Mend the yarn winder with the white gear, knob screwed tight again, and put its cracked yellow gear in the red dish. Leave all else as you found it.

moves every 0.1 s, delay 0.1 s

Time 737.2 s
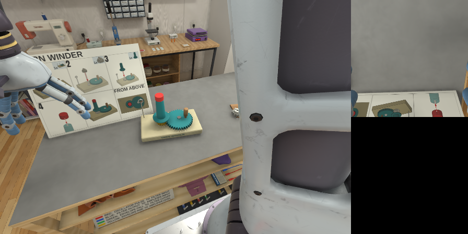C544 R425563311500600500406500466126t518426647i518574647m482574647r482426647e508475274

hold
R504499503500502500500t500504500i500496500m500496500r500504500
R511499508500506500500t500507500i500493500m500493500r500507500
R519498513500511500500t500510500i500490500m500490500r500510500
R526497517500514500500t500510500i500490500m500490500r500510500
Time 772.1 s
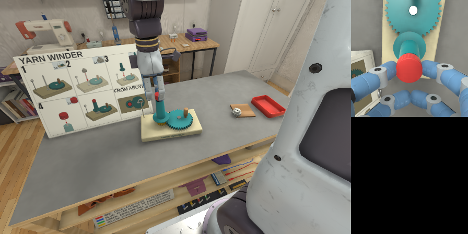C544 R482572347500600500534500406023t518481646i518519646m482508642r482495642e529471275

R500498500t500509497i501487496
R500498500i501486496r500501500
R500498500t500511496i501485495m500496499r500503499
Ri501483494
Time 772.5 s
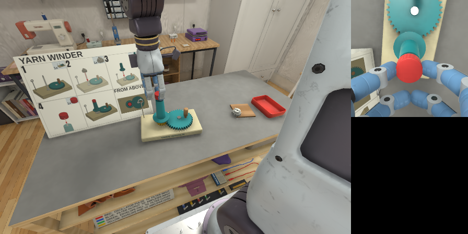C544 R482571347500600500534500406023t518481646i518520647m482507643r482494642e529471274

Ri501484494
Ri501485494m500497499r500502499
Rt500510496i501486495m500498499r500501499
Rt500509497i501487496m500499500r500501500
R500501500i501487496r500501500
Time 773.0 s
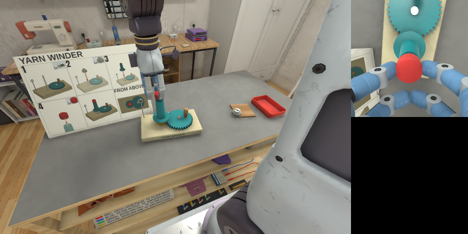C544 R482571347500600500534500406023t518481646i518519646m482507643r482494642e529471274

R500502500t500510496i501486495m500498499r500502499
Rt500510497i501486495m500498499
Rt500509497i501487495m500499499r500501499
hold
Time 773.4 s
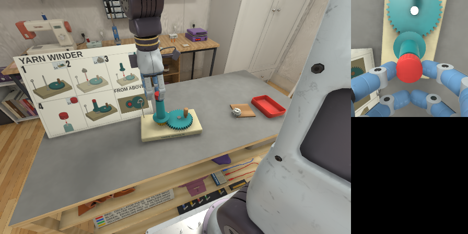C544 R482572347500600500534500406023t518481646i518520647m482507643r482494642e529471275

hold
R500494500t500510496i501486495m500498499r500502499
R499489498500501500500t500512495i501484494m500496498r500504498
R493491491500504500500i501483494m500495498r500505498
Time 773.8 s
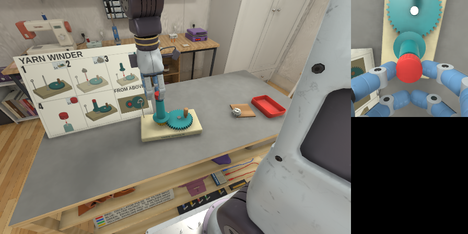C544 R482570347500600500534500406023t518481646i518519646m482508643r482494642e530471274

R486498483500508500500t500513495i501481493m500494497r500506497
R480510475500511500500i501480492m500493497r500506497
R476521471500513500500i501480492r500506497
R474529468500514500500t500513495i501480492
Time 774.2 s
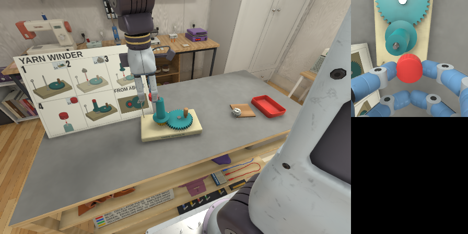C544 R475572339500600500521500402022t518481646i518519646m482507642r482495642e529471271

R474532467500514500500i501480492
R474534468499515501500
R475535469499515501500
R477537471500515501500
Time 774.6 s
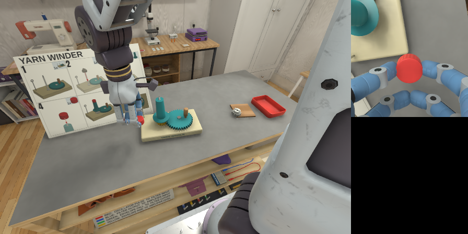C544 R464586325500600500499500400022t518481646i518519646m482507642r482495642e522472273

R479538474500514501500
R484538481499513501500
R489536487499511500500
R494529493500508500500
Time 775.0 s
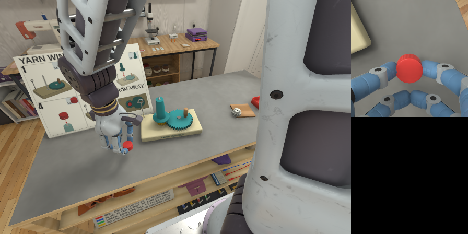C544 R456602315500600500479500402022t518481646i518519646m482507642r482495642e511475278

R498522497500504501500
R500514499500502501500
R500508500
R500504500
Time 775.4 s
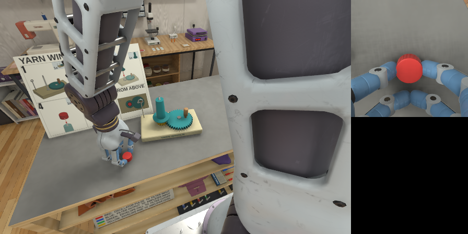C544 R455611314500600500473500404022t518481646i518519646m482507642r482495642e507477280

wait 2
Rt500507498i500490497m500497499r500503499
Rt500499500i500499500m500499500r500501500
Ri500501500m500501500r500499500
Rt500499500
Rm500501500r500499500
Rt500499500i500501500m500501500r500499500
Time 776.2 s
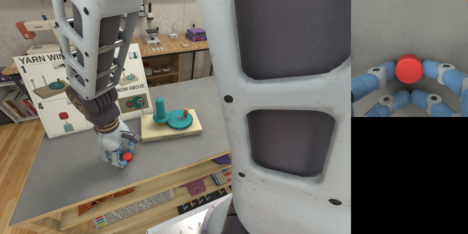C544 R454611314500600500473500404026t518479646i518521646m482508643r482493642e507477281

Rt500495500i500505500m500505501r500495501
Rt500491500i500508500m500514502r500485503
Rt500494500i500506500m500515503r500484503
Rt500498500i500502500m500513503r500486503
Rr500492502
